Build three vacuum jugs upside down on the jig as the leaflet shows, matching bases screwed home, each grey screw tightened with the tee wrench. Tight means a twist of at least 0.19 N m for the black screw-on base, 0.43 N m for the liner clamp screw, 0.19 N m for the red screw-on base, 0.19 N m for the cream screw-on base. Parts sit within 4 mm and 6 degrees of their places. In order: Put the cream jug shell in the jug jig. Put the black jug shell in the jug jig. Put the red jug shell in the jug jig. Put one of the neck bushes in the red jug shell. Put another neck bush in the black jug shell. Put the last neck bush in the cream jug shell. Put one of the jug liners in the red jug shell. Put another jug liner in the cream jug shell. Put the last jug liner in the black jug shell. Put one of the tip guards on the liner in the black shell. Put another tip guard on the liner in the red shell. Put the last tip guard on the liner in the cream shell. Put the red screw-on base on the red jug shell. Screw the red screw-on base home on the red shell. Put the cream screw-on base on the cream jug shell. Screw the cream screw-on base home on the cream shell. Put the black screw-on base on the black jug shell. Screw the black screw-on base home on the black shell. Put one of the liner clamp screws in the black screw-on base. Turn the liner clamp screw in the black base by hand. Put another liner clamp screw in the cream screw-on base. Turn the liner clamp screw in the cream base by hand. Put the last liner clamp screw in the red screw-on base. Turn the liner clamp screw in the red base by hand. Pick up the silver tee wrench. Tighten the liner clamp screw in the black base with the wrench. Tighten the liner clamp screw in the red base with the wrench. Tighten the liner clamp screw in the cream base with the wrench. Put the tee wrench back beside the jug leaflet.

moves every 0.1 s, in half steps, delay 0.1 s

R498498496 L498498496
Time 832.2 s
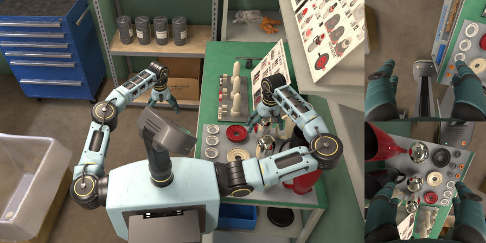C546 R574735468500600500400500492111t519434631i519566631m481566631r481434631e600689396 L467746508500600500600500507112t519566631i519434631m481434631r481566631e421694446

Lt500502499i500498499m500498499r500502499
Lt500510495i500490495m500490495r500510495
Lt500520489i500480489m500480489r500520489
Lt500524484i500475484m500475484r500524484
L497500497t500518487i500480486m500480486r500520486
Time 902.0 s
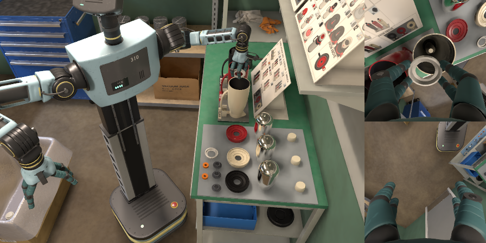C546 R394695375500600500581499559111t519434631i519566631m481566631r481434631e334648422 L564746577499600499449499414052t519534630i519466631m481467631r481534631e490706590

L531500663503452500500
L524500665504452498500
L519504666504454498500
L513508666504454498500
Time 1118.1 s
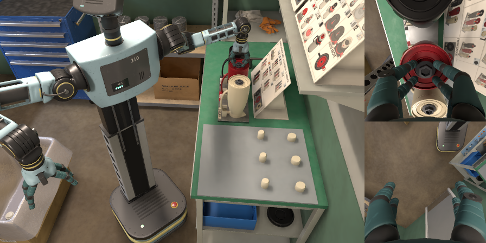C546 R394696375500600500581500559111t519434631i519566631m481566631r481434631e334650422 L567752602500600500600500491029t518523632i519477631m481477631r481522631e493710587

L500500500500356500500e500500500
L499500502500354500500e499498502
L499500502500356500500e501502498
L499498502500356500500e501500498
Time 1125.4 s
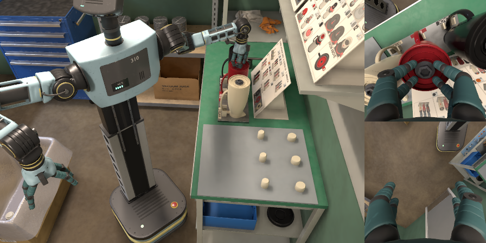C546 R394696375500600500581500559111t519434631i519566631m481566631r481434631e334650422 L567753602500600500544500590029t518523631i519477631m481477631r481523631e493710587

L500502500500442500500t500496500i500504500r500496500
L500502500500474500500t500496500i500504500m500505500r500496500
L500502500500496500500t500496500i500504500m500504500r500496500
L497502500500538500500t500496500i500504500m500505500r500496500
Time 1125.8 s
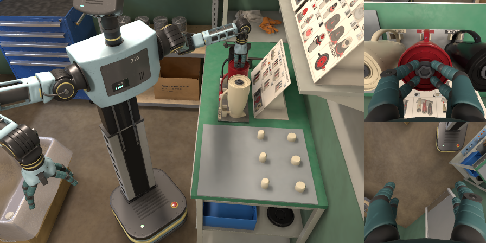C546 R394696375500600500581500559111t519434631i519566631m481566631r481434631e334650422 L567753602500600500511500599019t518517631i519482631m481483631r481518631e494710587

L499502502500584500500t500496500i500504500m500505500r500496500
L499502502500620500500t500496500i500504500m500505500r500496500
L499502502500636500500t500499500i500501500m500502500r500499500
L499502502500642500500t500496498i500507497m500508497r500493497
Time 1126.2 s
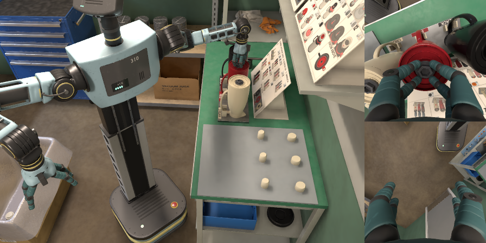C546 R393696375500600500581499559111t519434631i519566631m481566631r481434631e334650422 L567753602500600500552500585015t519515631i519484631m481485632r481515631e493707589

L499504502500644500500t500492496i500513494m500514494r500487494e493472518
L499504502500644500500t500490496i500517493m500517493r500484493e496486507
L499502502500644500500m500516493e499494504
L500502503500644500500e500500500
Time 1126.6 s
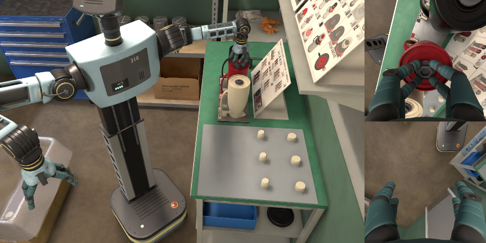C546 R393696375500600500581499559111t519434631i519566631m481566631r481434631e334650422 L567753602500600500597500523014t520515631i519484631m481486631r481515631e492702592

L500502503500644500500i500516493e500500500
L500502503500642500500e501504498
L499502502500642500500e500500500
L499502502500642500500e498502499
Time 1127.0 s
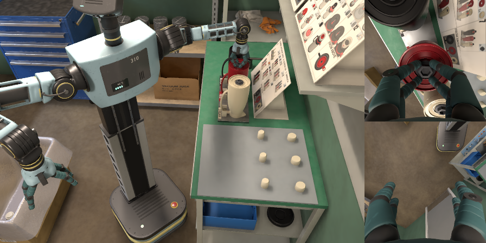C546 R393696375500600500581500559111t519434631i519566631m481566631r481434631e334650422 L567753602500600500584500446014t520515631i519484631m481486631r481515631e492702592

L499502502500642500500e500500500
L502502501500642500500e501502498
L502502501500644500500e502498501
L502502501500644500500e501502498
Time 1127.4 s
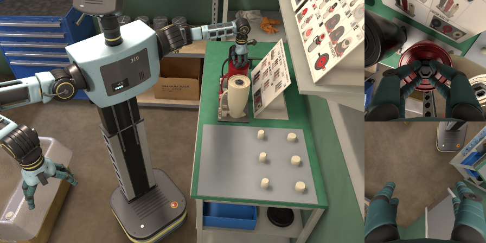C546 R393696375500600500581500559111t519434631i519566631m481566631r481434631e334650422 L567753602500600500521500402014t520515631i519484631m481486631r481515631e492702592

L500502500500644500500e499498502
L500502500500642500500e501502498
L500502500500642500500
L500502500499642502500e501484508
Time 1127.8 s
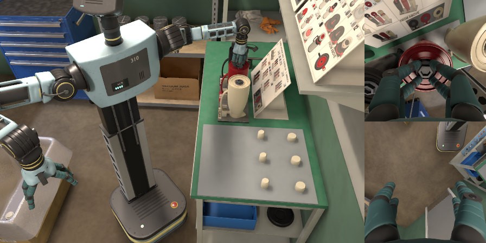C546 R393696375500600500581500559111t519434631i519566631m481566631r481434631e334650422 L567754602500600500444500417014t520515631i519484631m481486631r481515631e491702592

L500502500499636502500t499490496
L500502500500600500500t499494498i500511496m500510496r500490496
L500500500500558500500t499502500i500501499m500499499r500500499
L499496502t499507500i500494500m500492500r500507500
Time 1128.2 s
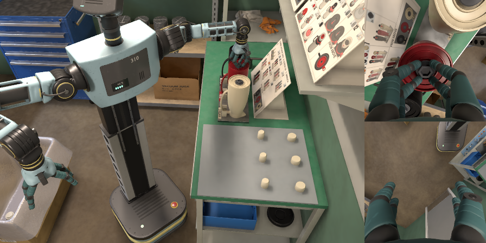C546 R393696375500600500581500559111t519434631i519566631m481566631r481434631e334650422 L567754602500600500404500471014t520515631i519484631m481486631r481515631e491699594

L500490500t499508500i500492500m500490500r500508500
L500474500m500490501
L498462499i500496500m500496500
L497466500i500499500
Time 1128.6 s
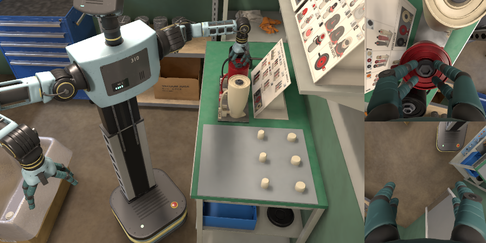C546 R394696375500600500581500559111t519434631i519566631m481566631r481434631e334650422 L567751602500600500403500477029t519523631i519478631m481477631r481522631e491698594

hold
hold
hold
hold
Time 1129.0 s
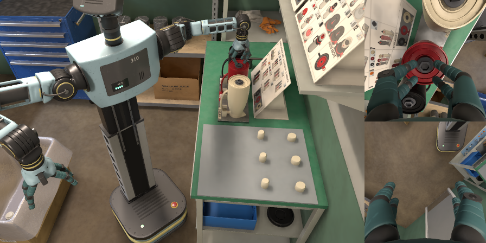C546 R394696375500600500581500559111t519434631i519566631m481566631r481434631e334650422 L567748602500600500403500476030t519523631i519477631m481477631r481523631e491697595

L491490485500498500500t500502500i500498500m500498500r500502500
L480480465500494500500e480508499
L460470428500488500500e464516496
L446466396500482500500e455522494
L435472366499476502500e455528489
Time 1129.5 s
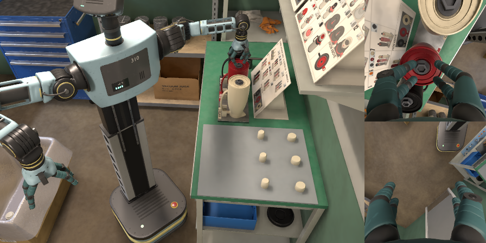C546 R394696375500600500581500559111t519434631i519566631m481566631r481434631e334650422 L565746598500600500403500474033t519525631i519475631m481476631r481524631e488697595

L433480349499474502500e463532485
L438488337499472502500e481536482
L446492333499470502500
L451494330496470502500
